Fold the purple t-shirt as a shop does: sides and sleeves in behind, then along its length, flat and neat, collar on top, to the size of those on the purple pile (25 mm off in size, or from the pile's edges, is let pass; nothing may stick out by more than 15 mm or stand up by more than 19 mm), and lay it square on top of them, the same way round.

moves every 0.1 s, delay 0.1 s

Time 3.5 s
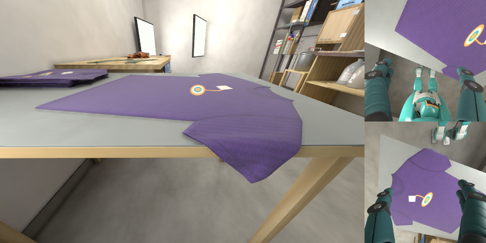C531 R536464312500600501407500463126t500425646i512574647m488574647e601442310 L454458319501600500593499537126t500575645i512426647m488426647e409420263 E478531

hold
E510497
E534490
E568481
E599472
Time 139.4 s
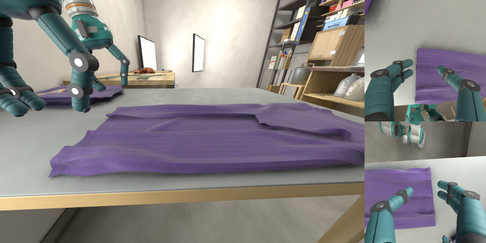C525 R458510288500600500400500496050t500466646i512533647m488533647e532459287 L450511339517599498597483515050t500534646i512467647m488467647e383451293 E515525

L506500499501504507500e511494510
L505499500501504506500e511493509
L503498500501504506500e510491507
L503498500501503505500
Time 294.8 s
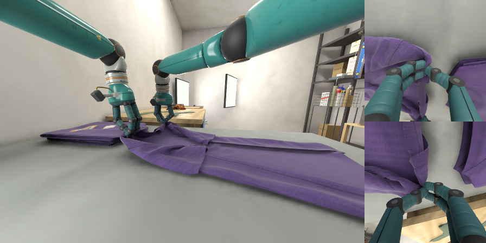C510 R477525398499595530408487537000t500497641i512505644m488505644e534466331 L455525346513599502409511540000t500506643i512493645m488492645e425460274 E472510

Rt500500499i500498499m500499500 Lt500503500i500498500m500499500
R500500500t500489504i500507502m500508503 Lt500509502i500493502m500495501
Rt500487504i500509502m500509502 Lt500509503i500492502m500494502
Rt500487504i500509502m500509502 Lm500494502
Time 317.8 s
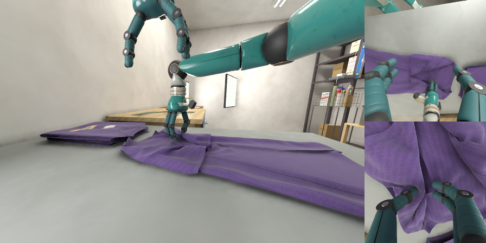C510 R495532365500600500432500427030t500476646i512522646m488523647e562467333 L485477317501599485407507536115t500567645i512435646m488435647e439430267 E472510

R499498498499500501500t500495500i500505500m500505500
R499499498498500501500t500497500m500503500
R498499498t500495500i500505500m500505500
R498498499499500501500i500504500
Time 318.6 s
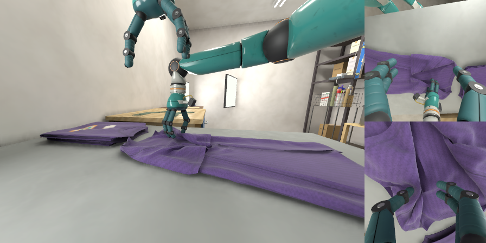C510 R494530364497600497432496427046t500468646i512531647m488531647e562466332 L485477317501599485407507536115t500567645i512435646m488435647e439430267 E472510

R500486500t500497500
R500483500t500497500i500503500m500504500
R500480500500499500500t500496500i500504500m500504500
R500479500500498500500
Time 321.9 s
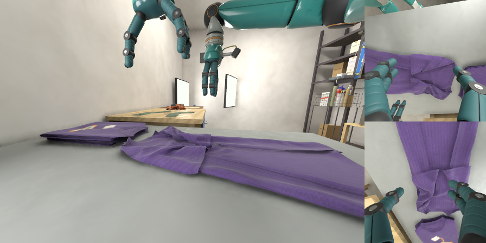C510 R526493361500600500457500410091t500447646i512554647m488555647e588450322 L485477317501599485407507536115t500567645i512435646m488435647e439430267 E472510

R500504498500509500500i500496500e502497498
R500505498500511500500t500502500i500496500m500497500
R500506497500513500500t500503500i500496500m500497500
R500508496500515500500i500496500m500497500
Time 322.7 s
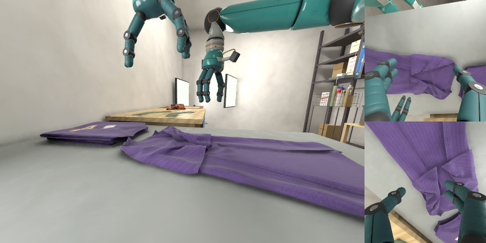C510 R526498359500600500427500431079t500451646i512545647m488549647e589450321 L485477317501599485407507536115t500567645i512435646m488435647e439430268 E472510

R499511497500516500500t500506500i500495500m500496500
R499511496500516500500t500503500i500497500m500496500
R499511496500516500500t500506500i500496500m500496500
R499511496500516500500t500502500i500497500m500496500
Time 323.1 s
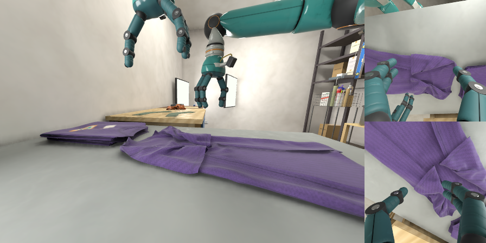C510 R526503357500600500413500451070t500455646i512541647m488544647e590451321 L485477317501599485407507536115t500567645i512435646m488435647e439430267 E472510

R499512497500516500500t500504500i500495500m500496500
R499512497500516500500t500504500m500495500
R499512497500516500500t500505500i500495500m500495500
R499513497500516500500t500505500m500495500e502500499
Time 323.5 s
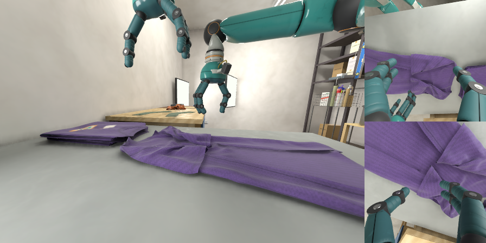C510 R525508356500600500404500473061t500460646i512536647m488539647e591453321 L485477317501599485407507536115t500567645i512435646m488435647e439430267 E472510

R499513497500515501500t500505500i500495500m500495500e503499498
R499513496500514502500t500505500m500495500
R499514496500514502500t500505500i500495500m500494500
R499515497500515502500t500505500m500494500
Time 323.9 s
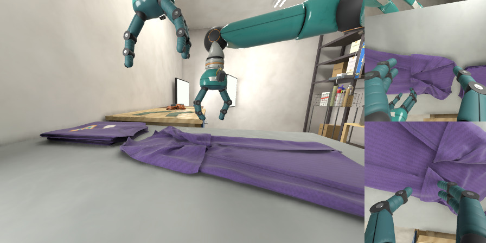C510 R525513354498600500400498495050t500466646i512532647m488534647e592453321 L485477317501599485407507536115t500567645i512435646m488435647e439430268 E472510

R499516497500514501500t500509498i500493499m500493499
R498515497500513501500t500502499i500499499m500498499
R498514498500512501500
R499512498500511501500i500502500m500501500
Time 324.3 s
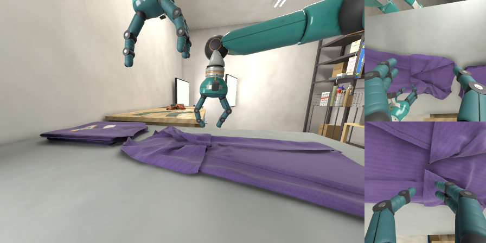C510 R524521353496600501402496518040t500471645i512528646m488528646e593455321 L485476317501599485407507536115t500567645i512435646m488435647e439430268 E472510

R499510498500509501500t500499501
R499508498500507501500
R499507499500505501500
R500505499500504501500
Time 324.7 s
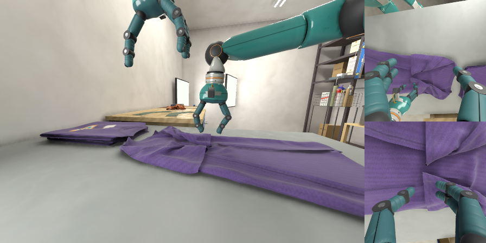C510 R523524353495600501404495529042t500470646i512529646m488529646e593456321 L485476317501599485407507536115t500567645i512435646m488435647e439430268 E472510

R500503500
R500501500501501500500
R499500500
R499499500500500500500
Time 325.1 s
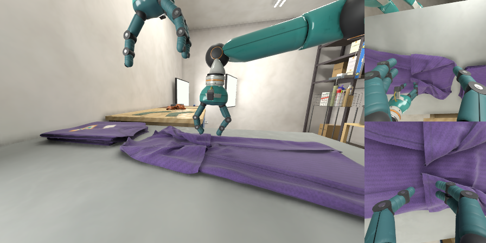C510 R523525352495600502405494531042t500470646i512529646m488529646e593456321 L485476317501599485407507536115t500567645i512435646m488435647e439430268 E472510

hold
R500500500
R500501500
R500503500
R500505500
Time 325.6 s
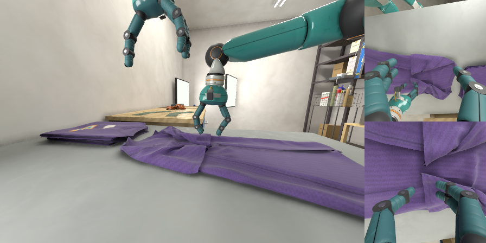C510 R523525352495600502405494531042t500470646i512529646m488529646e593456321 L485476317501599485407507536115t500567645i512435646m488435647e439430268 E472510

R499507500
R499508500
R499508500
R499509500
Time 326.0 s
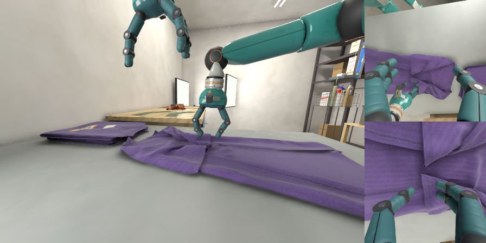C510 R523528353495600502405494531042t500470646i512529646m488529646e593458321 L485476317501599485407507536115t500567645i512435646m488435647e439430268 E472510

R499509500
R499509500
R499508500
R499508500
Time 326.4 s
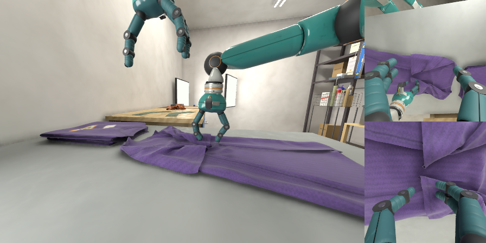C510 R522532353495600502405494531042t500470646i512529646m488529646e592459322 L485476317501599485407507536115t500567645i512435646m488435647e439430268 E472510

R499507500
R500506500
R500503500t500501499
R501501499t500506499i500497500m500496500
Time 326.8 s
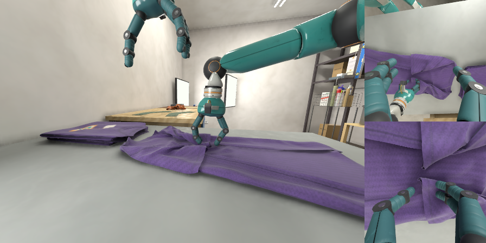C510 R522535353495600502405494531042t500470646i512529646m488529646e592460322 L485476317501599485407507536115t500567645i512435646m488435647e439430268 E472510

Rt500513496i500492498m500491498
R502501499t500521493i500484496m500484496
R503501499t500526489i500479493m500479493
Rt500518493i500484495m500484495
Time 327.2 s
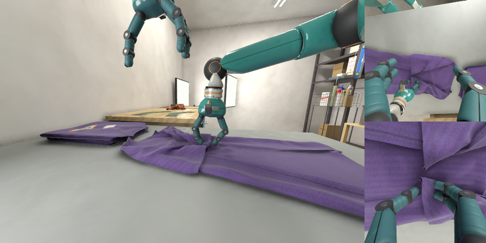C510 R523535352495600502405494531016t500486641i512518644m488518644e592460322 L485476317501599485407507536115t500567645i512435646m488435647e439430268 E472510

R502500500t500507499i500492499m500492499
R502500500t500497504i500500502m500500502
R502500499t500495505i500501503m500502503
R502500499t500493504i500503502m500504502
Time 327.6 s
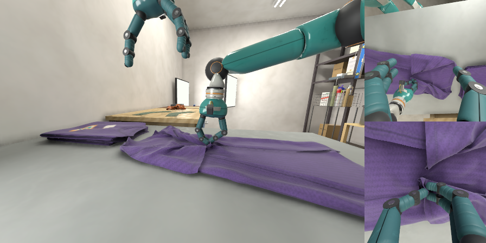C510 R523535352495600502405494531000t500496638i512509642m488509642e593460322 L485476317501599485407507536115t500567645i512435646m488435647e439430268 E472510

R502500499t500490505i500506503m500506503
R502500499t500489504i500507503m500507503
R502500499t500493503i500504502m500504502
R502500500
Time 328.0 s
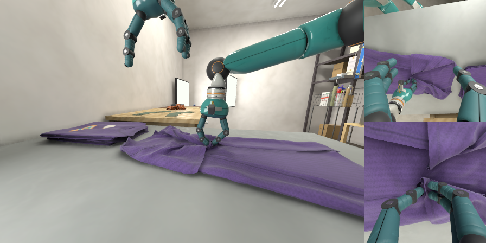C510 R524535352495600502405494531014t500485644i512515646m488515646e594460321 L485476317501599485407507536115t500567645i512435646m488435647e439430268 E472510

R502500500t500501501i500498500m500499500
R503500499t500507498i500495499m500495499
Rt500516493i500488495m500488495
R503500499t500525486i500480491m500479491
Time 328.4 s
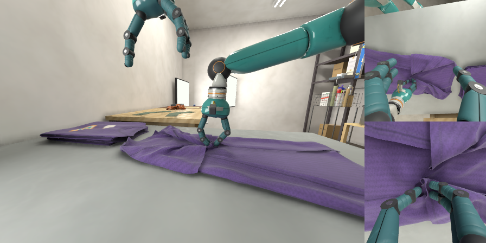C510 R525535351495600502405494531012t500485645i512514646m488514646e594459321 L485476317501599485407507536115t500567645i512435646m488435647e439430268 E472510

R503501499t500526484i500477489m500477489
Rt500520488
R501500500
Rt500519488m500482491
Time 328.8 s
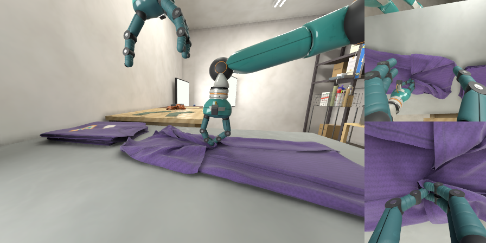C510 R526535351495600502405494531000t500498640i512504643m488505643e595459320 L485476317501599485407507536115t500567645i512435646m488435647e439430268 E472510

Ri500483492
Rt500519488
Rm500481490
Rt500520487i500483491
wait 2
R500499499
R499498499
R499496499
R499494498
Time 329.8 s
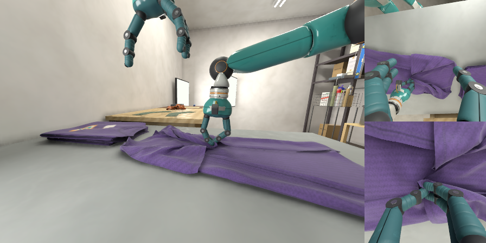C510 R526535351495600502405494531000t500498640i512504643m488505644e595459320 L485476317501599485407507536115t500567645i512435646m488435647e439430268 E472510

R499493498
R499493498e500495499
R499493498e500494499
R499493498
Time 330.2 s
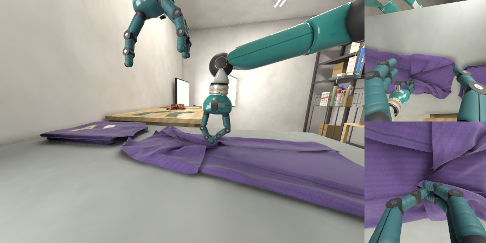C510 R526532350495600502405494531000t500498640i512504643m488505644e596458320 L485476317501599485407507536115t500567645i512435646m488435647e439430268 E472510

R499495498
R500497499
hold
hold
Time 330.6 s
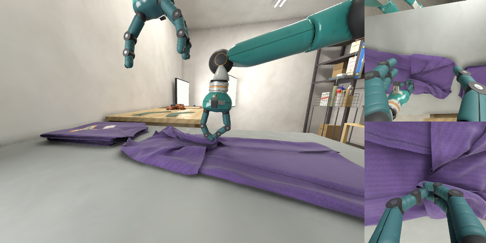C510 R525530349495600502405494531000t500498640i512504643m488505644e596457319 L485477317501599485407507536115t500567645i512435646m488435647e439430267 E472510

hold
R499500499
R498499498
R498499496
R497498494
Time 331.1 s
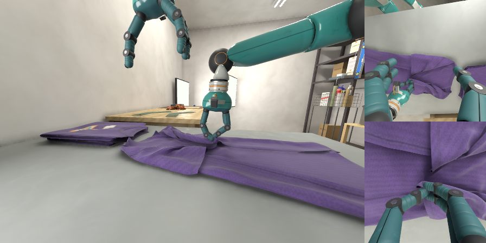C510 R525530349495600502405494531000t500498640i512504643m488505644e596457319 L485477317501599485407507536115t500567645i512435646m488435647e439430267 E472510

R496498493
R496499493
R496500493
R496500494
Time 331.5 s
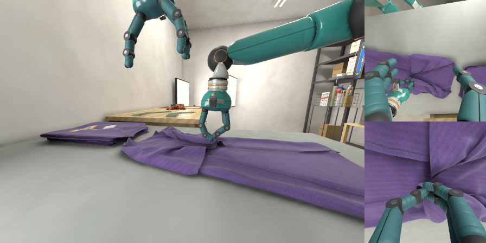C510 R523530345495600502405494531000t500498640i512504643m488505644e595457320 L485477317501599485407507536115t500567645i512435646m488435647e439430267 E472510

R495501494
R495502494
R496504494
R496505494
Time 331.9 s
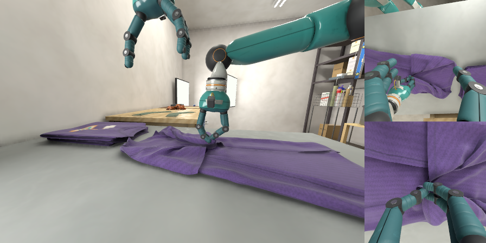C510 R522530343495600502405494531000t500498640i512504643m488505644e595457320 L485477317501599485407507536115t500567645i512435646m488435647e439430267 E472510

R497506494
R497506496
R498505498
R499503499m500481490
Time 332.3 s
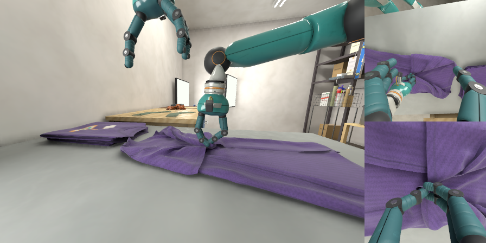C510 R520533341495600502405494531000t500498640i512504643m488505644e593458321 L485477317501599485407507536115t500567645i512435646m488435647e439430267 E472510

Rt500513493i500489495m500487494
Rt500499501i500501500m500499500
Rt500489505i500509503m500508503
Rt500487505i500511503m500509502
Rt500486505i500510503m500509502
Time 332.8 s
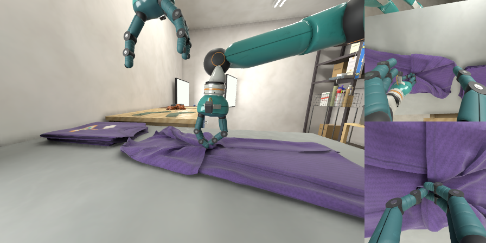C510 R520533341495600502405494531000t500495642i512506644m488507645e593458321 L485477317501599485407507536115t500567645i512435646m488435647e439430267 E472510

Rt500494502i500505502m500504501
Rt500499500i500501500
Rt500499500i500502500m500502500
hold
R500499500t500496500i500504500m500504500
hold
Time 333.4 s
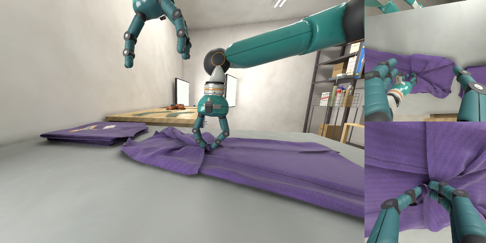C510 R520533341495600502405494531016t500483646i512516647m488516647e593458321 L485477317501599485407507536115t500567645i512435646m488435647e439430267 E472510

R500498500i500503500m500503500
Rt500497500i500503500m500504500
R500499500t500497500i500503500
R500499500t500496500i500504500m500504500
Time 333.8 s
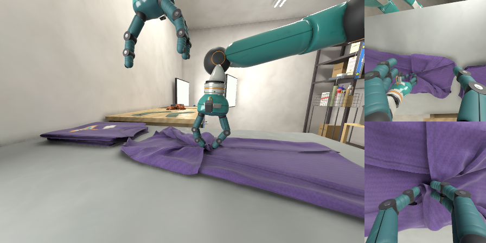C510 R520532341495600502405494531024t500479646i512520647m488520647e593458321 L485477317501599485407507536115t500567645i512435646m488435647e439430267 E472510

Rm500503500
R500499500t500495500i500505500m500505500
R500498500
R500497500
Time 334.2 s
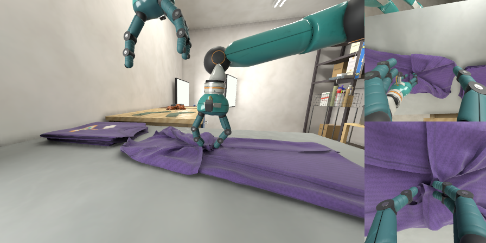C510 R520532341495600502405494531031t500476646i512523647m488523647e594458321 L485477317501599485407507536115t500567645i512435646m488435647e439430267 E472510

R500496500t500497500i500503500m500503500
R500493500i500503500
R500488499t500497500i500504500m500503500
R500483499t500497500m500503500
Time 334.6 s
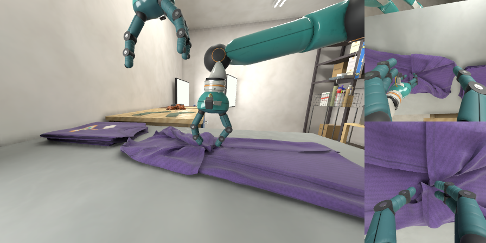C510 R520529341495600502405494531039t500471646i512528647m488527647e594457320 L485477317501599485407507536115t500567645i512435646m488435647e439430267 E472510

R500480500t500497500i500503500m500503500
R501478501t500496500i500504500m500504500
R502477501499500500500
R504477501498501500500t500496500i500504500m500504500
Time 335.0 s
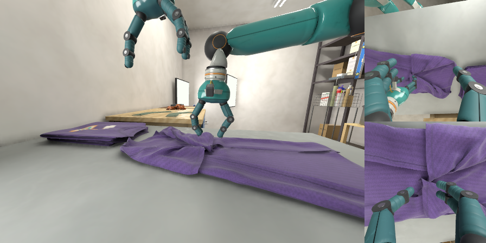C510 R520521341495600502405494531047t500467646i512531647m488531647e595454319 L485477317501599485407507536115t500567645i512435646m488435647e439430267 E472510

R506477502498501499500
R507477502498501499500t500495500i500504500m500505500
R509478503498501500500t500497500
R511478504498501500500t500495500i500505500m500505500
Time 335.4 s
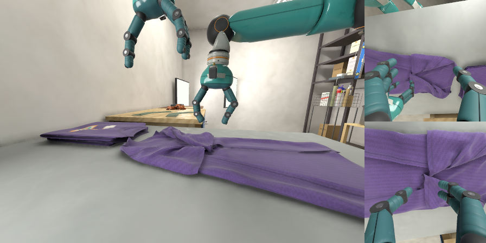C510 R523511341495600499405496532055t500463646i512535647m488535647e597452317 L485477317501599485407507536115t500567645i512435646m488435647e439430267 E472510

R514479504498501499500
R515480504498501499500t500495500i500505500m500505500
R517480505498501500500
R519480506498501500500t500496500i500505500m500505500
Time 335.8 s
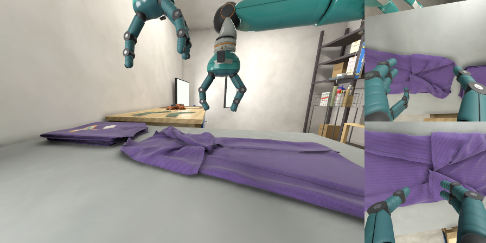C510 R529502343495600496406497534064t500459646i512540647m488540647e600450314 L485477317501599485407507536115t500567645i512435646m488435647e439430267 E472510

R520480506498500500500t500496500i500504500m500504500
R522481507498500499500t500495500i500505500m500505500
R523483507498501499500i500504500
R522485506498501499500t500496500i500505500m500504500
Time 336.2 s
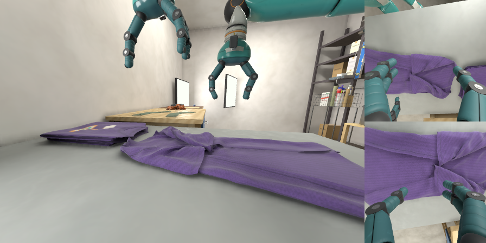C510 R538493346496600493406498534074t500454646i512545647m488545647e604448311 L485477317501599485407507536115t500567645i512435646m488435647e439430267 E472510

R521487506498501500500t500496500i500505500m500504500
R517489506t500496500m500504500
R514492504t500496500i500504500m500504500
R509495503499500499500t500496500i500504500m500504500
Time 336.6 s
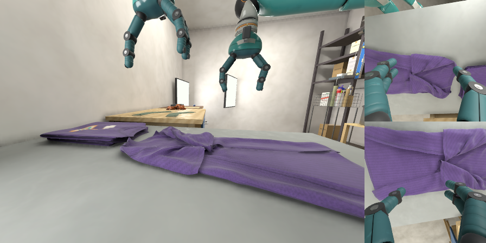C510 R546488348495599491406499535083t500449646i512550647m488549647e606447308 L485477317501599485407507536115t500567645i512435646m488435647e439430267 E472510

R506497502
hold
R501500500
hold
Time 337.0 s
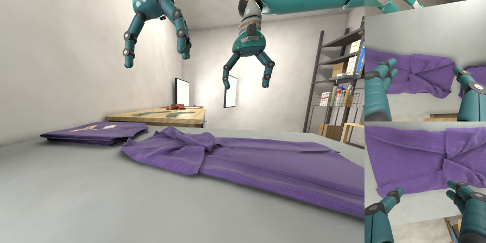C510 R549487349496599490407500535089t500446646i512553647m488552647e606447308 L485477317501599485407507536115t500567645i512435646m488435647e439430267 E472510

hold
B499498500
B495494500
B489488500
B483482500
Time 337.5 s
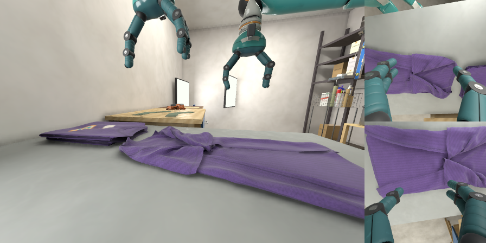C510 R549487349496599490407500535090t500446646i512553647m488552647e607447308 L485477317502599485407507536115t500567645i512435646m488435647e440430267 E472510

B479476499
B475471499
B472468499
B470466499
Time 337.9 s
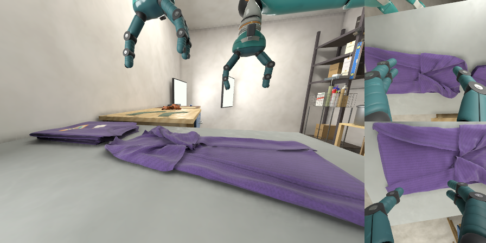C510 R549487349496599490407500535090t500446646i512553647m488552647e604447308 L485477317501599485407507536115t500567645i512435646m488435647e437430268 E472510

B469464499
B469465500
B470466500
B473469499
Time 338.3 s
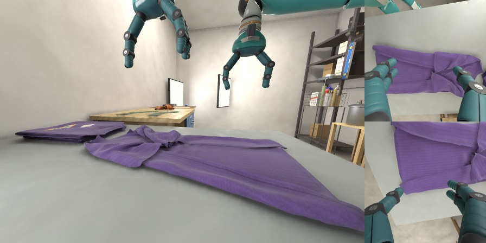C510 R549487349496599490407500535090t500446646i512553647m488552647e604447309 L485477317501599485407506536115t500567645i512435646m488435647e436430268 E472510

B476473499
B481478499
B485483500
B491490500
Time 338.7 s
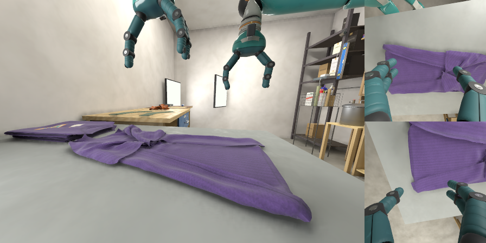C510 R549487349496599490406500535090t500446646i512553647m488552647e606447308 L485477317501599485407506536115t500567645i512435646m488435647e439430268 E472510

B496496500
hold
hold
hold
